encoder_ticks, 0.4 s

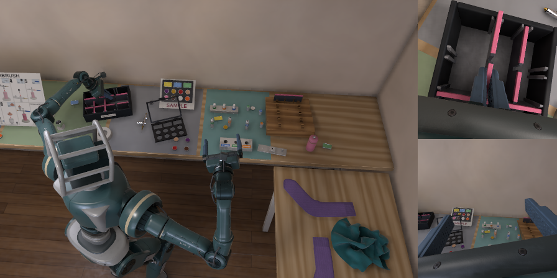R joints 30 76 33 113 -70 67 -14, 385 -356 1344, 82 57 -7, 56 -79 24, 110. L joints 66 69 -64 66 -74 70 -55, 545 483 909, 37 -37 -85, -71 -71 -1, 5. Torso joints 359. Base. Camera -252 -738 2424, 47 32 -82, 56 -83 -1
2392,2918,2424,3332,1249,2808,1892,110,2800,2833,1322,2795,1208,2845,1422,5,359,0,0,2048

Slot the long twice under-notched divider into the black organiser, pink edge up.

2392,2918,2424,3332,1249,2808,1892,110,2786,2830,1320,2790,1212,2831,1413,0,359,0,0,2048
